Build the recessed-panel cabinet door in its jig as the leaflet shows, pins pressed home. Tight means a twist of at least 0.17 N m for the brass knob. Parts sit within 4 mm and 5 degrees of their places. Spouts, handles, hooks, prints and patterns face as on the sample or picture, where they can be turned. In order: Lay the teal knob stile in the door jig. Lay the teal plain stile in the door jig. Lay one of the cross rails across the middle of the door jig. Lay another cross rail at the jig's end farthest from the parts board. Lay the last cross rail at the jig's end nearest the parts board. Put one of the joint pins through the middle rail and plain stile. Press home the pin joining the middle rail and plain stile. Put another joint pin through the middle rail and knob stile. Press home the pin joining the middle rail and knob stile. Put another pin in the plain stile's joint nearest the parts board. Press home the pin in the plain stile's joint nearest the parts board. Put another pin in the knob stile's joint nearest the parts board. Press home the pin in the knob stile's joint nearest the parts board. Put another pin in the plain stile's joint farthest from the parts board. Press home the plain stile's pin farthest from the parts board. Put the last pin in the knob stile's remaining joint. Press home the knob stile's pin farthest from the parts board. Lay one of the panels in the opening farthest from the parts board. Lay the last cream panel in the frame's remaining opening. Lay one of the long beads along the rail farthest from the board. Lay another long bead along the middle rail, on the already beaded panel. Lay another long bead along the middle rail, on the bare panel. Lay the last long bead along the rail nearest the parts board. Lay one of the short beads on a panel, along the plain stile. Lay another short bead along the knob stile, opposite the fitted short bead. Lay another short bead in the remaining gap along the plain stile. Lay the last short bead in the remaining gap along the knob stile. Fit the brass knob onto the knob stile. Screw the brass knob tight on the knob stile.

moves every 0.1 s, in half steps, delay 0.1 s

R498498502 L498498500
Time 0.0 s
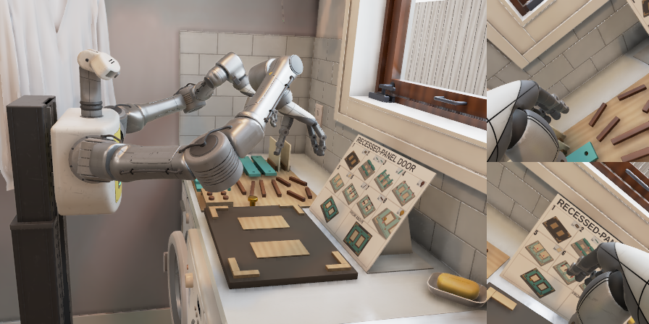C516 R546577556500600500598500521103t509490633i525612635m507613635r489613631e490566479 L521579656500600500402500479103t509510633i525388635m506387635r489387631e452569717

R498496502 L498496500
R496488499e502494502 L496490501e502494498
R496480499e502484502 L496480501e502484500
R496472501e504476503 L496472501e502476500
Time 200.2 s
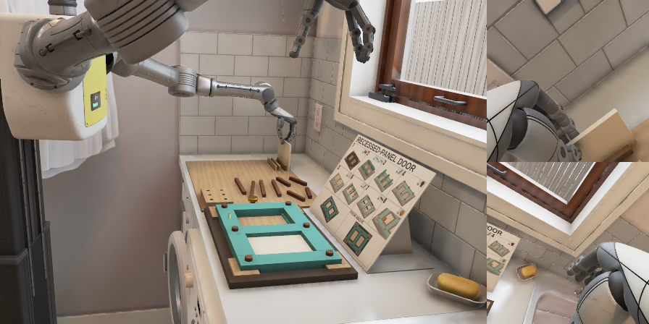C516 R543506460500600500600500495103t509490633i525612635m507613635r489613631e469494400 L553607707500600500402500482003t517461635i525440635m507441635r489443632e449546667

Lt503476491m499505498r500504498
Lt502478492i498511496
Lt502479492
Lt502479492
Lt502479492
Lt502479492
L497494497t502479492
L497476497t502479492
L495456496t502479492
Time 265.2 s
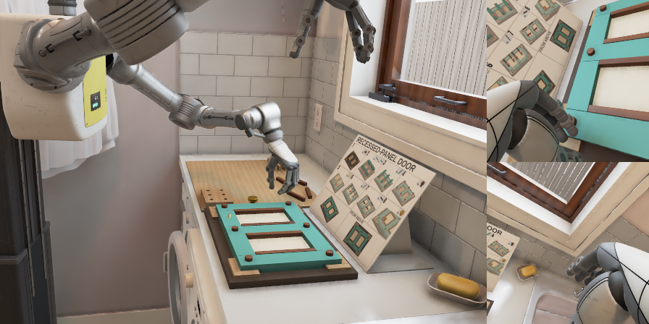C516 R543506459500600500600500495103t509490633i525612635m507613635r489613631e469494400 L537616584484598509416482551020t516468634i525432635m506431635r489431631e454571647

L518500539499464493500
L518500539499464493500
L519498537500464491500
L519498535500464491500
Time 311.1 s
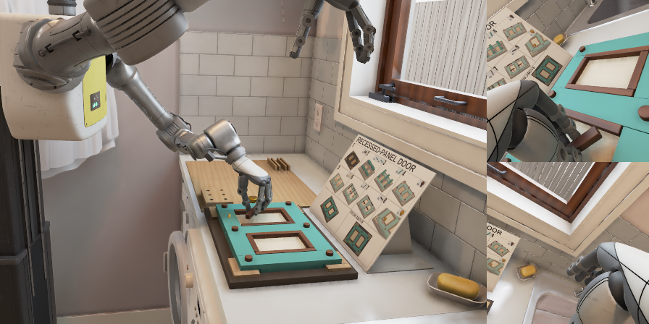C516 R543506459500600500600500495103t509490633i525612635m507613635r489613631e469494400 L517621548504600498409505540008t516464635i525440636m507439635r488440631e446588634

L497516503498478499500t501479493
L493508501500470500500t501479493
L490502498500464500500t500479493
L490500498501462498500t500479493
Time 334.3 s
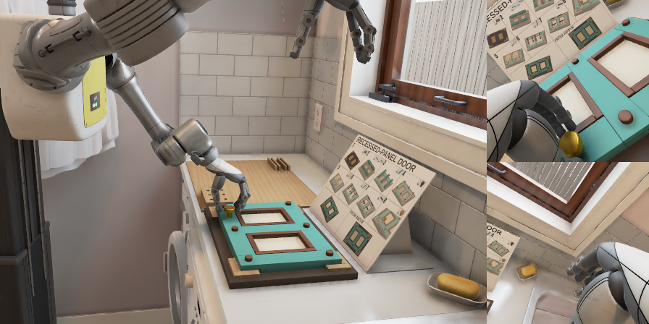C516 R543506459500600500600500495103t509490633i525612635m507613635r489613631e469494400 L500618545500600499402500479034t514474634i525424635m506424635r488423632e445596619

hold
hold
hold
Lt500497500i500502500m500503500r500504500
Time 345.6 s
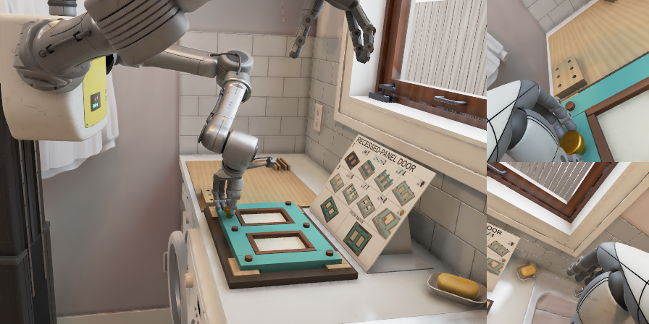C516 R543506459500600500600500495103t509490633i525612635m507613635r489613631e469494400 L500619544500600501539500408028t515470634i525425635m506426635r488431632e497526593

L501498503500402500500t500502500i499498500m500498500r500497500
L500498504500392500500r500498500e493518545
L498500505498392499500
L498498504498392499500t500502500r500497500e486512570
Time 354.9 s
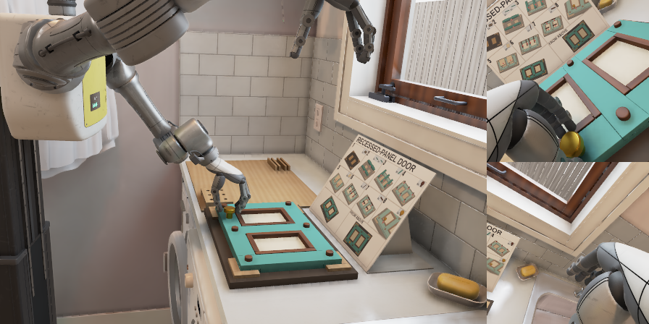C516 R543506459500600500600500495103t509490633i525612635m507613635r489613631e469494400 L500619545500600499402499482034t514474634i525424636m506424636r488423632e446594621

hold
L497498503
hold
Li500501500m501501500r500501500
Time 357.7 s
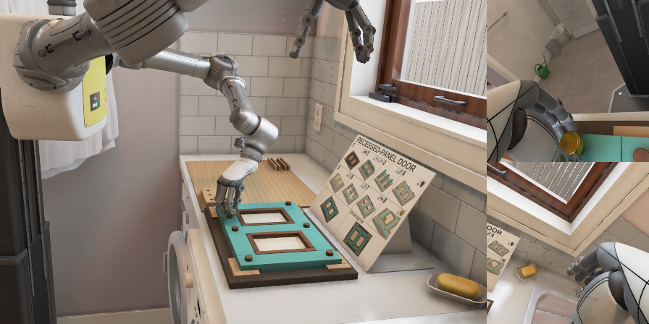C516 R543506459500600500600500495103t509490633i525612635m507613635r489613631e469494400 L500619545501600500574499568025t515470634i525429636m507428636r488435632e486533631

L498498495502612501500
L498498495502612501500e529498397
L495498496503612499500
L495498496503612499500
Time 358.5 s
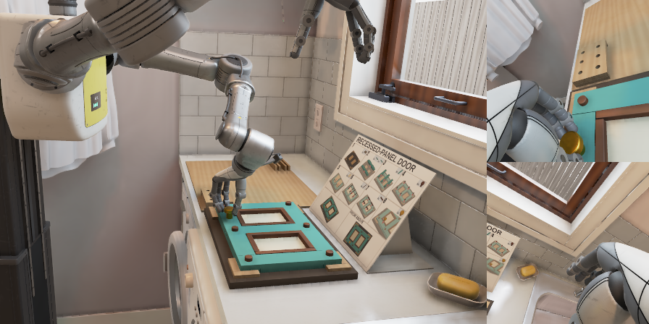C516 R543506459500600500600500495103t509490633i525612635m507613635r489613631e469494400 L500619545500600500560500420025t515470634i526428636m507428636r488435632e496529597

L495498498501528498500
hold
hold
Lt501491498i499507498m500504498
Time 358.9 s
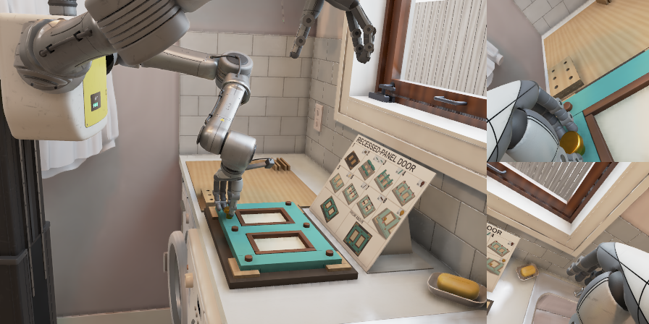C516 R543506459500600500600500495103t509490633i525612635m507613635r489613631e469494400 L500619545500600500532500405025t515470634i526428636m507427636r488435632e497528594

Lt500496499i499503499m500502499
Lt500501500i500499500m500499500
Lr500499500
Lt500501500m500499500r500498500
Lt500501500i500499500
L497498501t500503500i500498500m500498500r500497500
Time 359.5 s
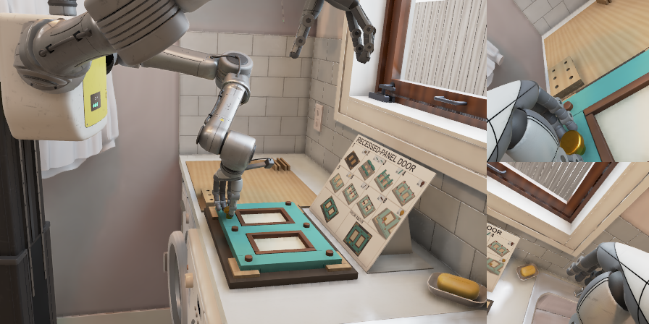C516 R543506459500600500600500495103t509490633i525612635m507613635r489613631e469494400 L500619544500600501532500405029t515471634i526426636m507426636r488434632e497528594

Lt499504500i500496500m500496500r500496500
Lm500497500
Li499499500r500496500
Lm500501499r500495500
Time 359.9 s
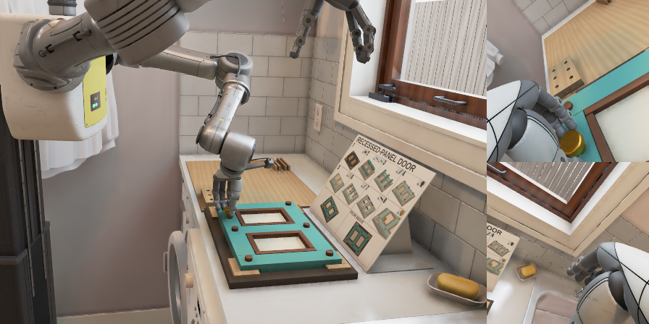C516 R543506459500600500600500495103t509490633i525612635m507613635r489613631e469494400 L500619544500600500532500405036t514474634i526422636m507422636r488430632e497528594

Li499502499r500494500
hold
Lm499501500
hold
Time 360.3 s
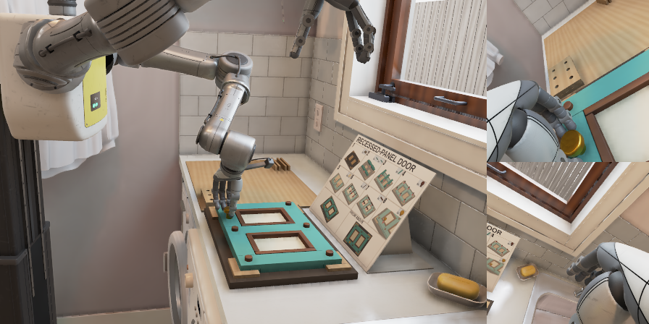C516 R543506459500600500600500495103t509490633i525612635m507613635r489613631e469494400 L500619544500600500532500405035t514475634i525424635m507423635r488424632e497528594

L497498501500496500500
L499498502500458500500
L499500502498414499500e496514524
L500500504498394499500
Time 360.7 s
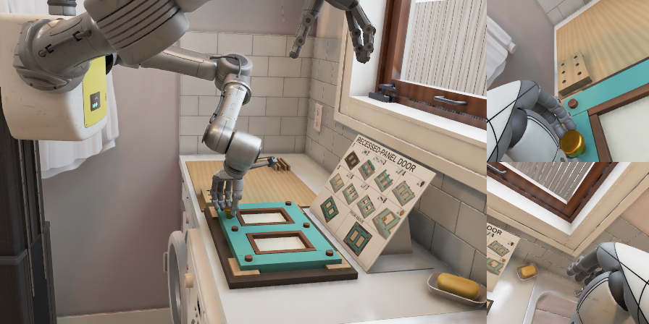C516 R543506459500600500600500495103t509490633i525612635m507613635r489613631e469494400 L500619544501600501552500415035t514475634i525424635m506424635r488423632e497529595

L500498504499390502500
L498498504497390501500e487516562
L498498504498390499500
L498498504498390499500e478510582
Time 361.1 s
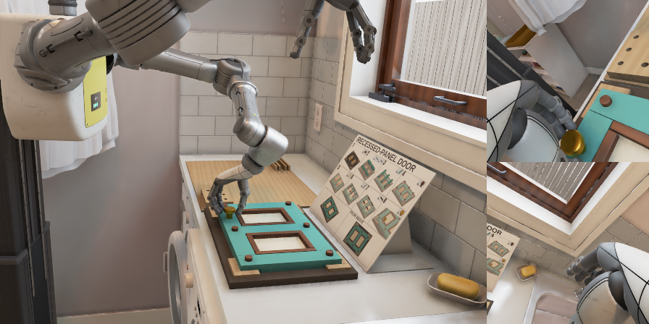C516 R544506459500600500600500495103t509490633i525612635m507613635r489613631e469494400 L500619544501600501598499481035t514475634i525424635m506424635r488423632e495532606

L498498505498390499500
L498496505498388499500e466500594
L496498505497388501500
L496500505496394498500e461486586
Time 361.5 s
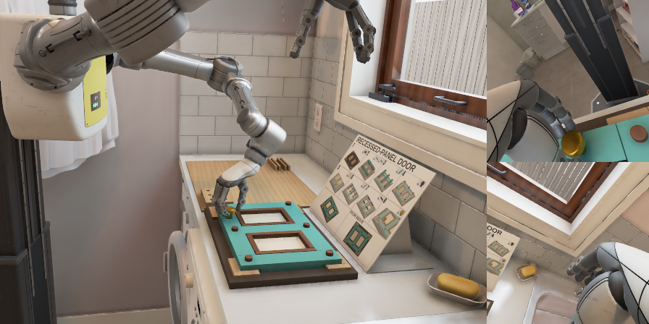C516 R543506459500600500600500495103t509490633i525612635m507613635r489613631e469494400 L501619545501600502580498560035t514475634i525424635m506424635r488423632e489533625

L498500505497398497500
L495496502496430498500
L494494499496472500500
hold
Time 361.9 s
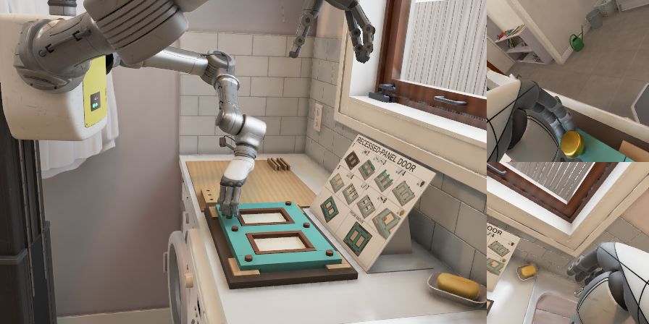C516 R543506459500600500600500495103t509490633i525612635m507613635r489613631e469494400 L500619545500600501531499595035t514475634i525424635m506424635r488423632e482529640

hold
hold
hold
L495498502
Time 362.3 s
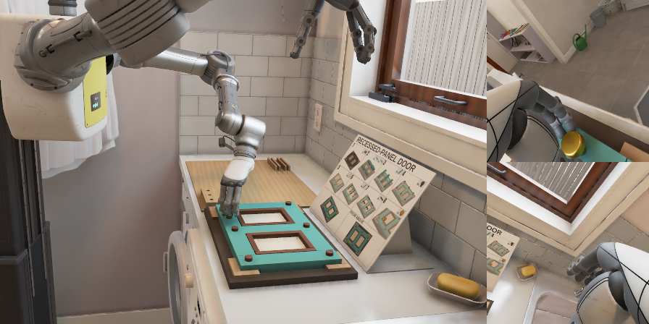C516 R544506459500600500600500495103t509490633i525612635m507613635r489613631e469494400 L501619545500600500530499595035t514475634i525424635m506424635r488423632e481530641

L493500501
L495500502
hold
hold
Lt500499500i500499500m500501500r500502499
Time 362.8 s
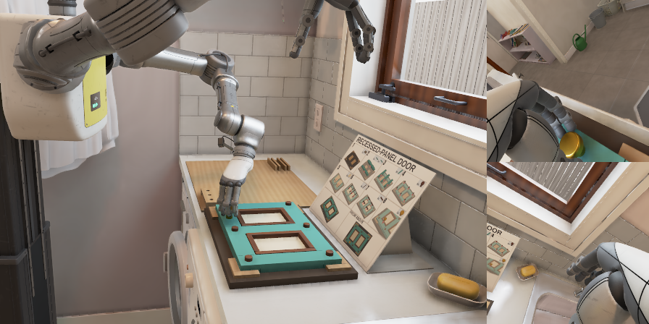C516 R543506459500600500600500495103t509490633i525612635m507613635r489613631e469494400 L500619545500600500530500595035t514475634i525424635m506424635r488423632e481530641

Lt501496500i500503500m500504500r500505499
Lt501495500i500504500m500505500r500506500
Lm500505500
Lt500499500i500504500m501500500r500504500
Lt500501500r500505500
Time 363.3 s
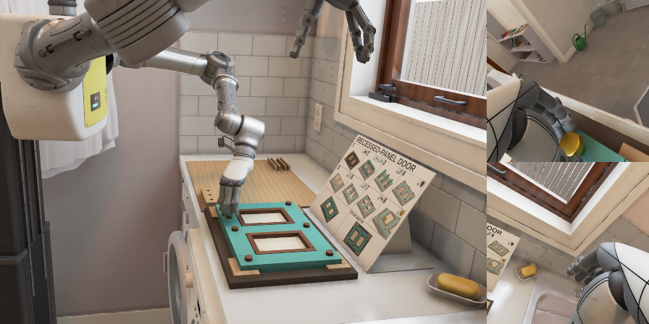C516 R543506459500600500600500495103t509490633i525612635m507613635r489613631e469494400 L500619545500600500530500595028t515472634i525427635m506428636r488429631e481530641

Lt500499499i500499500m500501499r500503500
Lt501494499i500501500m500503499
Lt501490498i499504499m500504499
L499500502500530500500t501491498m500504499
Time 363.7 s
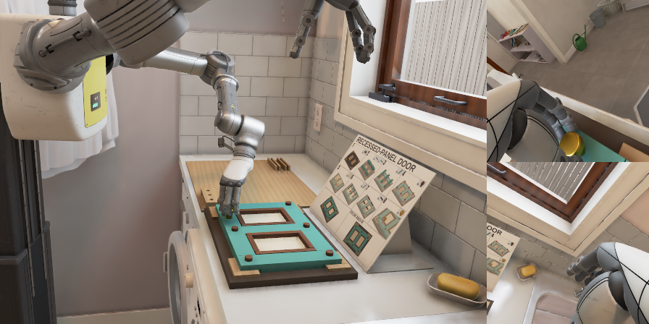C516 R543506459500600500600500495103t509490633i525612635m507613635r489613631e469494400 L500619545500600500530499595027t515471634i525427635m507428635r488433631e481530641

L499500502500570500500t500492498
L498498499500596500500t500492499i500505499m500505499
L499498497502608501500t500491498i500506498
L499498497502610501500t500489498e541510398
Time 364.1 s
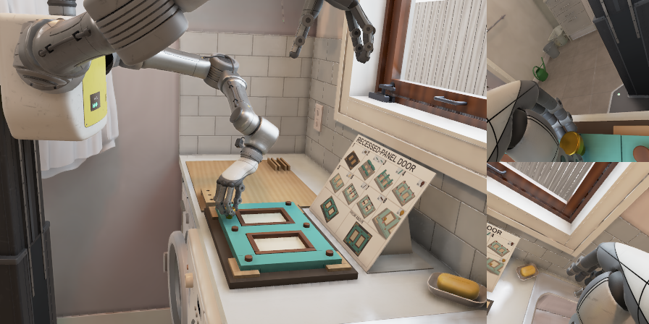C516 R543506459500600500600500495103t509490633i525612635m507613635r489613631e469494400 L500619545501600500575499566026t515470634i525428635m507428635r488433631e486532633

L496498498502612501500t500489497
L496498498502612501500t500489497i499506499e532498396
L496498498502612501500t500489497
L495498498503610499500t500489497e520490412
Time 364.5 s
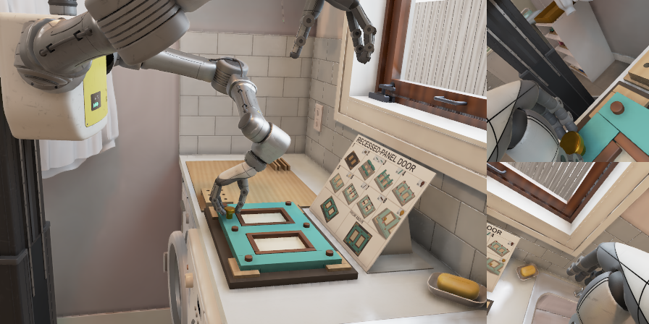C516 R543506459500600500600500495103t509490633i525612635m507613635r489613631e469494400 L500619545500600499599500488025t515470634i525428635m507428636r488433631e493533613

L495498498503612499500t500489497m499505498
L495498498503612499500t500489497e511484432
L494498499501612498500t500489497
L496498500501586498500t500490498i499507498
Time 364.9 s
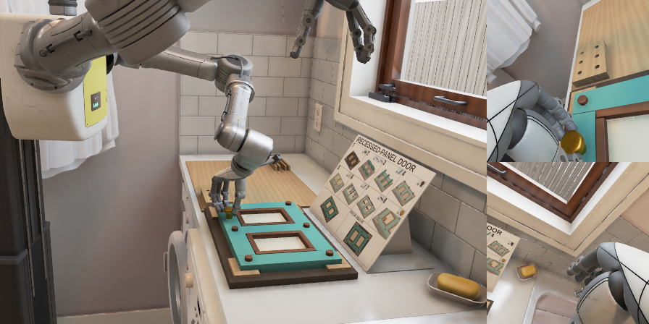C516 R543506459500600500600500495103t509490633i525612635m507613635r489613631e469494400 L500619544500600500558500418025t515469634i525427636m506429635r488433631e496530597

L496498500502542501500t500491498i499508498
Lt499492498i499510497
Lt499492498m501502499
Lt499492498
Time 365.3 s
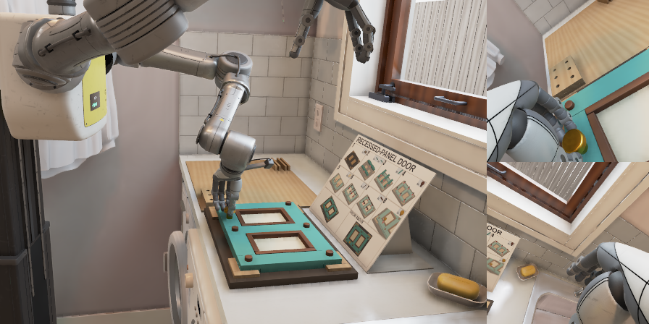C516 R543506459500600500600500495103t509490633i525612635m507613635r489613631e469494400 L499619544499600500532501405024t515468634i525426635m506430635r488433631e497528594

L499498502t499491498
Lt499496499i500505499m500501500
Lt500501500i500501500m499500500
Li500499500r500499500
Lt500501500m500499500
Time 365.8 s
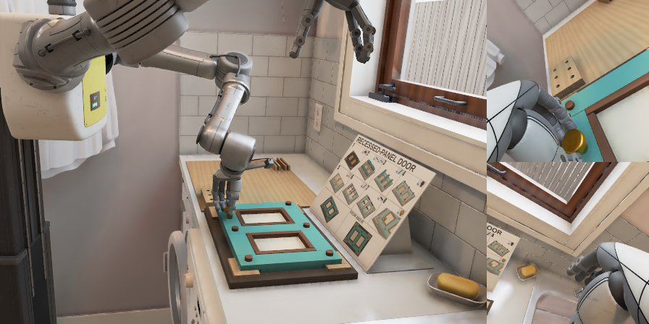C516 R543506459500600500600500495103t509490633i525612635m507613635r489613631e469494400 L500619544500600500532501405025t515469634i525425636m506430635r488433631e497528594

Lt500501500i500499500r500498500
Lt500501500i500499500m501498500r500498500
Lt500503500i500497500m500497500r500497500
Lt500502500i500498500m500497500
Li500499500
Lt500502500i500501500m500498500r500497500
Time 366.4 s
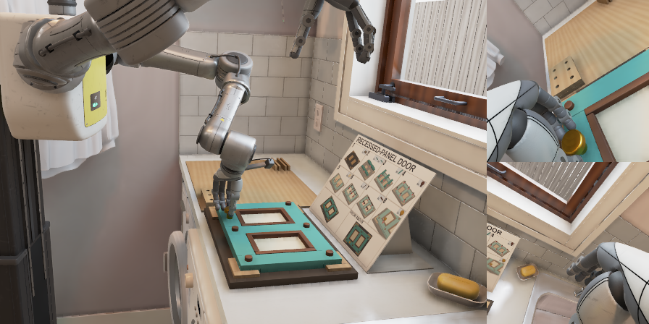C516 R543506459500600500600500495103t509490633i525612635m507613635r489613631e469494400 L500619544500600501532501405032t515472634i525422636m506426635r488429631e497528593

Li500502500r500494500
hold
Lm501499500
Lt500501501
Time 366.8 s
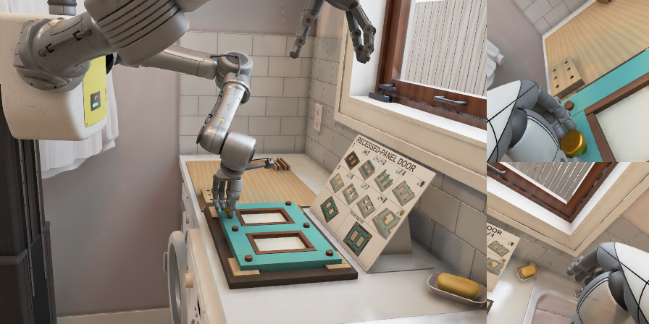C516 R543506459500600500600500495103t509490633i525612635m507613635r489613631e469494400 L500619544500600501532501405033t515474634i525424636m506424635r488423632e497528593

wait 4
L498500504
hold
L499498502
hold
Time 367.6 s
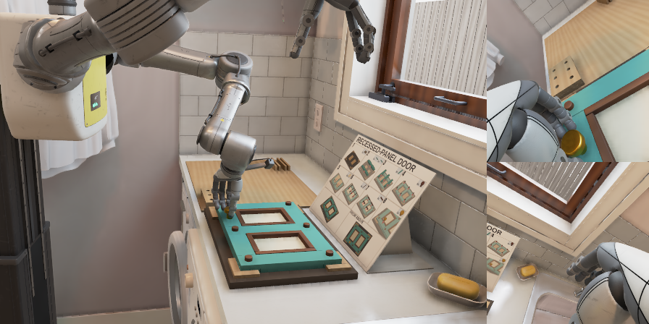C516 R543506459500600500600500495103t509490633i525612635m507613635r489613631e469494400 L500619545500600501532501405034t514475635i525424636m507424635r488423632e497528594

L497498501499496497500
L497498503499466497500
L498498504500434500500
L501500503500420500500e496512524
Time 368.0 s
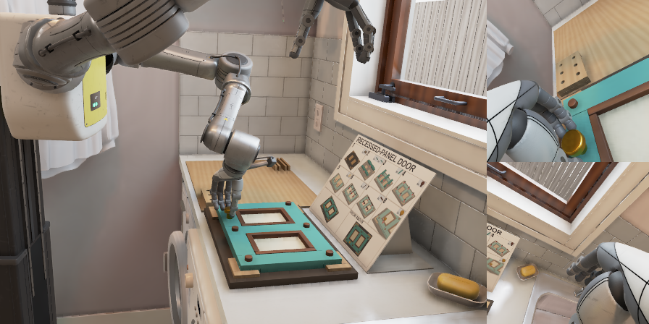C516 R543506459500600500600500495103t509490633i525612635m507613635r489613631e469494400 L500619544501600500548500413034t514475635i525424636m507424635r488423632e497529595

L501500503500424500500
L498498504499452502500
hold
hold
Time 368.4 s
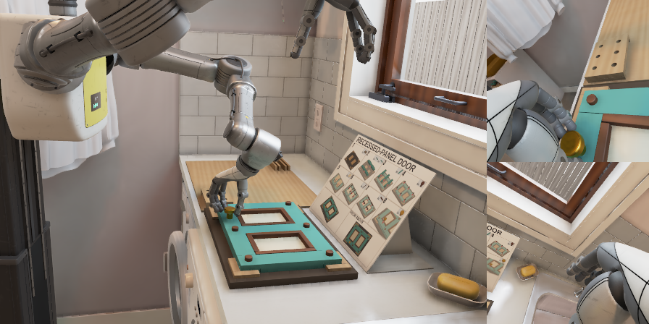C516 R543506459500600500600500495103t509490633i525612635m507613635r489613631e469494400 L500619545500600501582501442034t514475635i525424636m507424635r488423632e496531600

hold
Lt501497500i500502500m500501500r500502500
Lt501494500i500506500m500505500r500505500
Lt501494500r500505500
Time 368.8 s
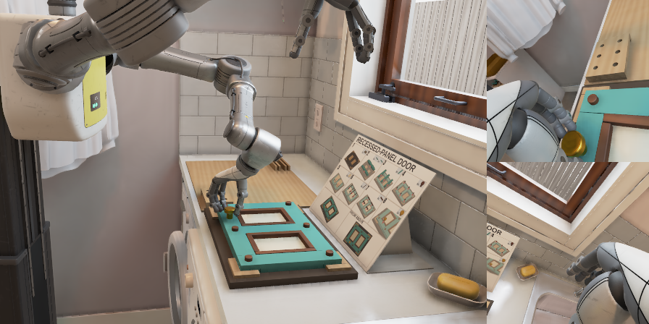C516 R543506459500600500600500495103t509490633i525612635m507613635r489613631e469494400 L500619545500600500581500442032t515473635i525425636m507424635r488424632e496531600

Lt501495500i500503500m500505500r500505500
L497498501t500500499i500500499m500505500r500506500
Lt500497499i500503499m500501500r500506500
Lt501488497i499509498m500502499
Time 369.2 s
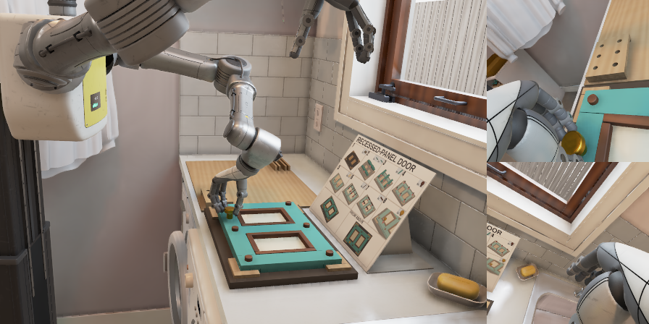C516 R543506459500600500600500495103t509490633i525612635m507613635r489613631e469494400 L500619545500600500581500442027t515471635i525426636m507429636r488431632e496531600

Lt502478494i499514497m499504498
L497498501500502500500t502480494i498512497
L497498501500516500500t502481494i498512497m500505498
L497498503498534499500t502481494i498513496
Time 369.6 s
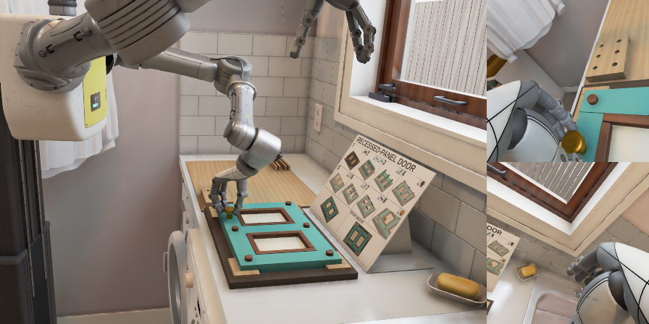C516 R543506459500600500600500495103t509490633i525612635m507613635r489613631e469494400 L500619544500600501580501440024t515469634i525428636m506429635r488434631e496531600

L497498503499540497500t502480494i499514496m500505498
L495498502501542498500t502478493i499516495m500506498
L497498503500542500500t502475492i498517495m500507498e504490477
L497500501500542500500t502475492
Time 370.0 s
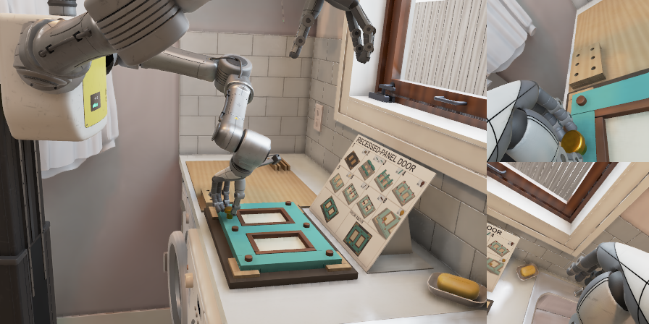C516 R543506459500600500600500495103t509490633i525612635m507613635r489613631e469494400 L500619544500600500559500419023t515469634i525427636m506430635r488434631e496530597

L499500502500542500500t502475492m500505498
L498500504500540500500t501476492i499519494
L500500504501526498500t501477492
Lt501477492
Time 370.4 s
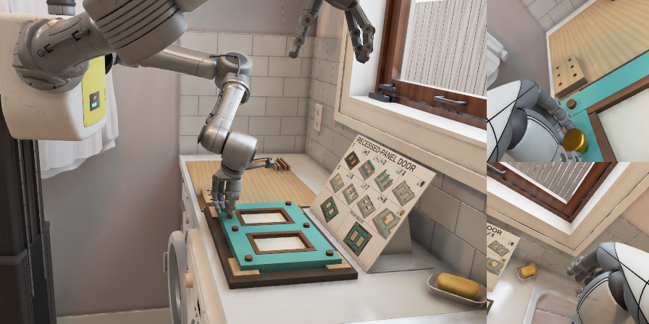C516 R543506459500600500600500495103t509490633i525612635m507613635r489613631e469494400 L499619544500600500534500406021t516467634i524426636m506432634r488434631e497528594

Lt501477492i500520494m501503499
Lt500477492
L499500502500500500500t500477492
Lt500477492
Lt500478492i498520494
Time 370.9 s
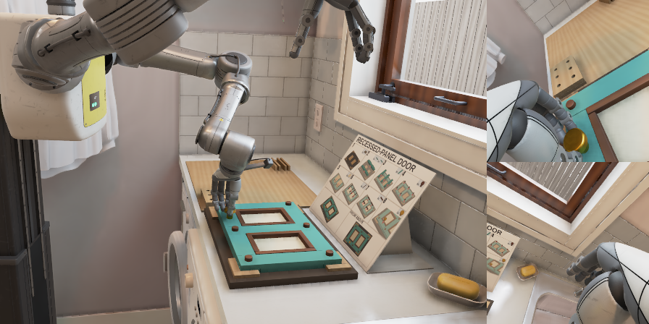C516 R543506459500600500600500495103t509490633i525612635m507613635r489613631e469494400 L499619544500600501533501406021t516467634i525426636m506432634r488434631e497528593

Lt500478492
Lt500481494i498517495m500502499
Lt500492498i500507498m500501499
Lt500501500i501500500m500499500
Li501500500r500499500
Lt500501500i501500500m500499500r500498500
Lt500501500i500499500m500499500
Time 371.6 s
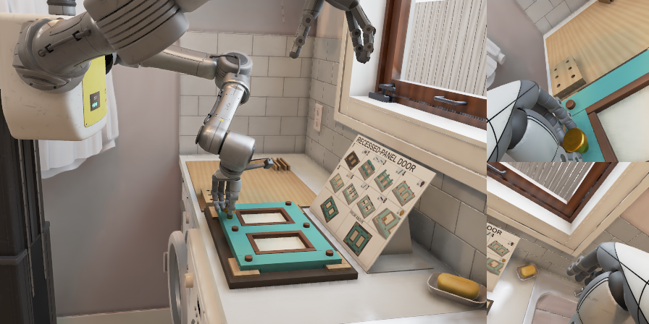C516 R543506459500600500600500495103t509490633i525612635m507613635r489613631e469494400 L499619544500600501533501405025t515469634i525424636m506431635r488434632e497528593

Lt500502500i500498500m500497500r500497500
Lt499506500i499496500m501494500r500494500
Li500498499m501493500r500491500
L497498503i500501499
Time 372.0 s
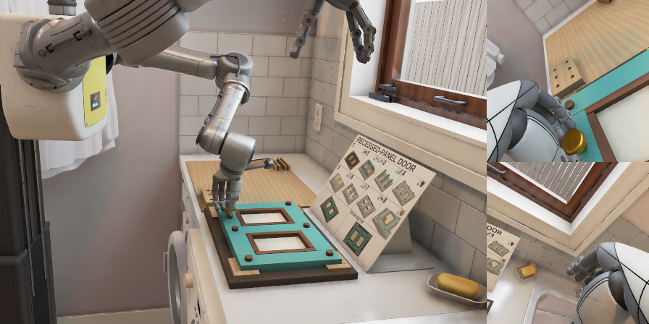C516 R543506459500600500600500495103t509490633i525612635m507613635r489613631e469494400 L500619544500600501533501405032t515472634i525421636m506426635r488429632e497528593

Li500503499m500498500
Lm500500501
hold
hold
L501478503498502499500m500501500
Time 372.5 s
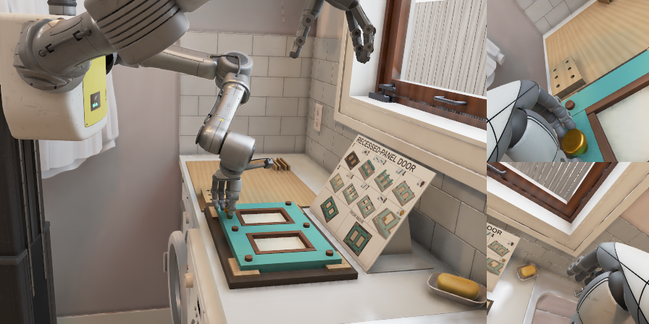C516 R543506459500600500600500495103t509490633i525612635m507613635r489613631e469494400 L499619544500600501533501405035t514475634i525423635m507423636r488423632e497528593

L502456505498500499500
L503438517500492500500
L506432531500484500500e504436526
L510444551500474500500e501430538
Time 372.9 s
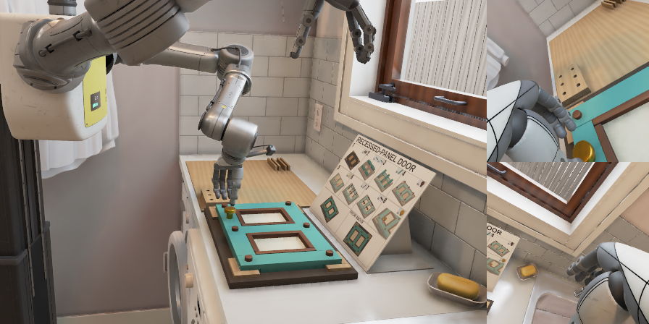C516 R543506459500600500600500495103t509490633i525612635m507613635r489613631e469494400 L500609546501600500536500407035t514475634i525423635m507424635r488423632e497522596

L513464563500466500500e495454550
Re502502501 L515474568501462503500e491474559
L515476568501462503500
L515476568500464500500
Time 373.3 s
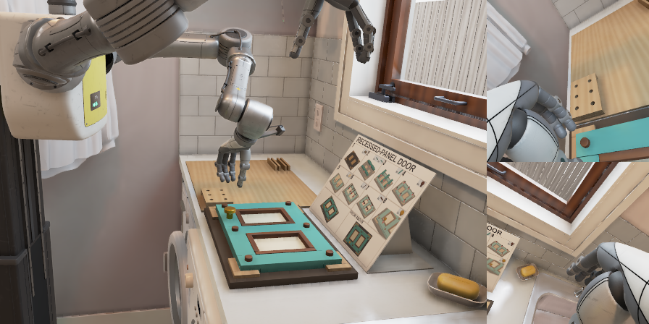C516 R543506459500600500600500495103t509490633i525612635m507613635r489613631e469494400 L504601559500600500558500419035t514475634i525423635m507424635r488423632e496511608

L515476568500464500500
L514474567500462500500
L514474567500462500500
L515476568500464500500e476480553
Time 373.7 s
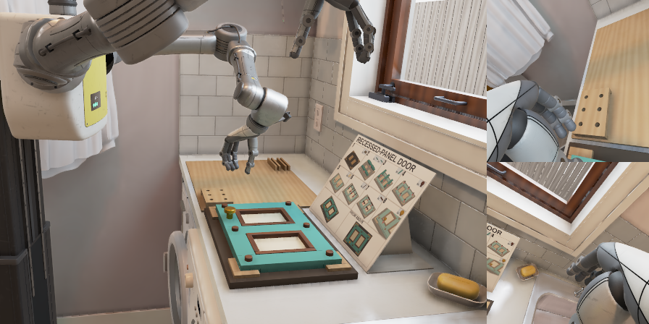C516 R543506459500600500600500495103t509490633i525612635m507613635r489613631e469494400 L508596574500600500579500439035t514475634i525423635m507424635r488423632e492507622

L515476568500464500500e477480547
L515476564502464501500
L511480558502468501500
L508484545500476500500
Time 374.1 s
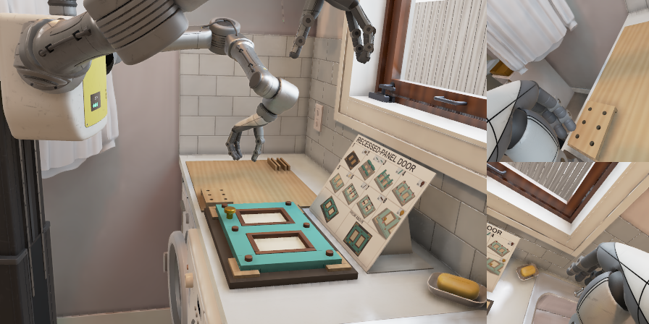C516 R543506459500600500600500495103t509490633i525612635m507613635r489613631e469494400 L511591588500600500593500462035t514475634i525423635m507424635r488423632e486503634

L504488530500484500500
L501494513
L498498504
hold
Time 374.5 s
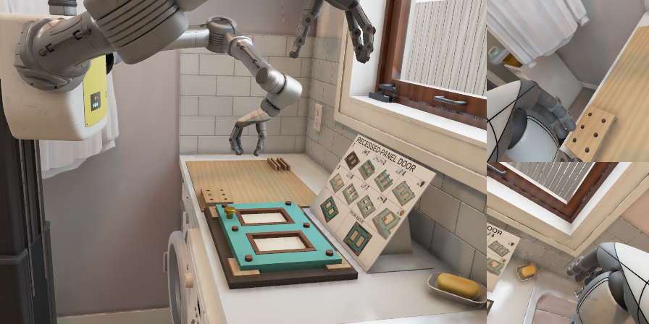C516 R543506459500600500600500495103t509490633i525612635m507613635r489613631e469494400 L512589594500600500596500472035t514475634i525423635m507424635r488423632e483502639

hold
hold
hold
hold
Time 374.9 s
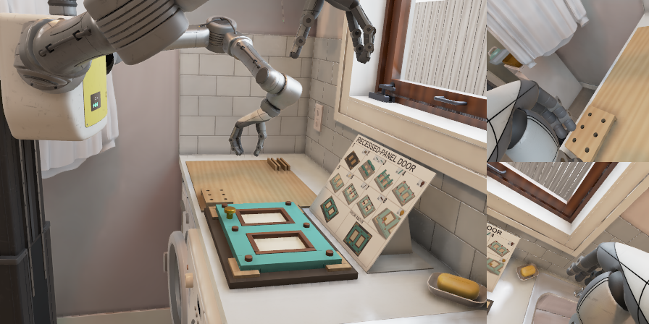C516 R543506459500600500600500495103t509490633i525612635m507613635r489613631e469494400 L512589593500600500596500471035t514475634i525423635m507424635r488423632e483502639

hold
hold
hold
hold
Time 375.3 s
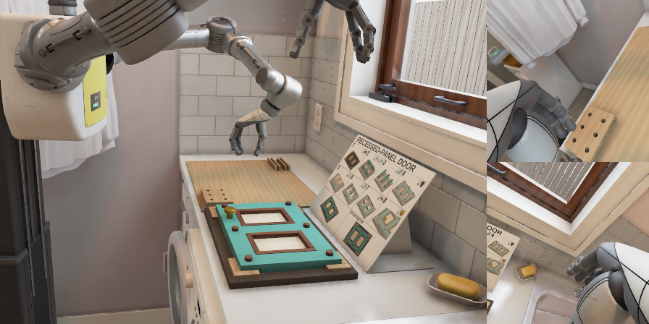C516 R543506459500600500600500495103t509490633i525612635m507613635r489613631e469494400 L512589593500600500596500471035t514475634i525423635m507424635r488423632e483502639

done
